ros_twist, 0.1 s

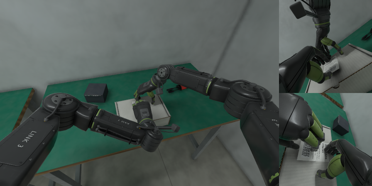R 579 -62 99, -1 -10 -100, 27 96 -10, 65, tips 15 7 124, 21 87 125, 4 86 125, -13 87 122, -28 89 109. L 500 -47 117, 56 6 -83, -82 -10 -56, 31, tips 15 -23 124, 21 -68 125, 4 -69 125, -12 -69 122, -27 -71 110. Base. Head -3 44. Camera 106 -5 633, 71 -4 -70, -5 -100 0

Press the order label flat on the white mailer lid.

right_twist: {linear: {x: -0.003, y: -0.001, z: -0.001}, angular: {x: 0.00, y: 0.00, z: 0.00}}
right_gripper: {position: 0.066}
right_thumb: {thumb_x: 0.000, thumb_y: 0.000, thumb_z: 0.000}
right_index: {index_x: 0.000, index_y: 0.000, index_z: 0.000}
right_middle: {middle_x: 0.000, middle_y: 0.000, middle_z: 0.000}
right_ring: {ring_x: 0.000, ring_y: 0.000, ring_z: 0.000}
right_little: {little_x: 0.000, little_y: 0.000, little_z: 0.000}
left_twist: {linear: {x: -0.057, y: 0.017, z: 0.039}, angular: {x: 0.00, y: 0.37, z: -0.38}}
left_gripper: {position: 0.037}
left_thumb: {thumb_x: -0.001, thumb_y: 0.013, thumb_z: 0.000}
left_index: {index_x: 0.000, index_y: -0.015, index_z: 0.000}
left_middle: {middle_x: 0.000, middle_y: -0.011, middle_z: 0.000}
left_ring: {ring_x: 0.000, ring_y: -0.012, ring_z: -0.001}
left_little: {little_x: 0.000, little_y: -0.013, little_z: 0.000}
cmd_vel: {linear: {x: 0.000, y: 0.000}, angular: {z: 0.00}}
head: {pan: 0.00, tilt: 0.00}
